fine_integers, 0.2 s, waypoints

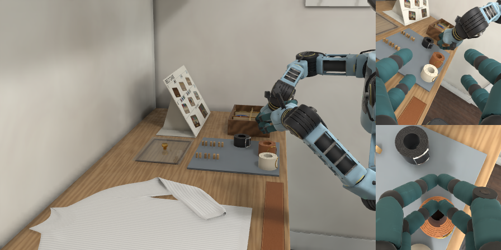R 467 -112 119, 33 -49 -81, -83 -56 0, 0, tips 19 -7 130, 19 6 131, -19 6 130, -19 -7 130. L 373 249 279, 42 -89 -20, -79 -46 41, 59, tips 19 38 131, 19 -38 131, -19 -38 131, -19 38 131. Base. Camera 200 1466 629, 34 -89 -30, -94 -35 0
46740,-11221,11919,24185,-12744,7899,0,1862,-717,13022,1857,598,13063,-1857,618,13017,-1857,-695,12994,37312,24901,27941,18042,-6632,11128,5909,1855,3759,13102,1857,-3770,13101,-1857,-3762,13131,-1857,3797,13121,0,0,0

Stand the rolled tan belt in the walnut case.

45836,-9371,9811,23963,-13146,7725,0,1862,-521,13011,1857,269,12939,-1857,302,12875,-1857,-323,12857,37312,24916,27950,18032,-6643,11133,5957,1855,3717,13102,1857,-3805,13102,-1857,-3756,13133,-1857,3848,13122,-23,-1,-1
